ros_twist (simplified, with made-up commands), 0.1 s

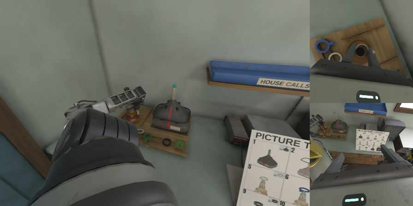R 211 -178 590, 57 61 -55, 81 -52 26, 110. L 196 749 105, -15 58 -80, 97 24 0, 35. Base. Head 66 31. Camera 77 83 547, 35 78 -51, 91 -41 0

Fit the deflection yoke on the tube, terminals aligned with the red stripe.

right_twist: {linear: {x: 0.000, y: 0.000, z: 0.000}, angular: {x: 0.00, y: 0.00, z: 0.00}}
right_gripper: {position: 0.110}
left_twist: {linear: {x: 0.060, y: -0.038, z: 0.179}, angular: {x: -0.01, y: -0.02, z: -1.00}}
left_gripper: {position: 0.001}
cmd_vel: {linear: {x: 0.000, y: 0.000}, angular: {z: 0.00}}
head: {pan: 0.00, tilt: 0.00}
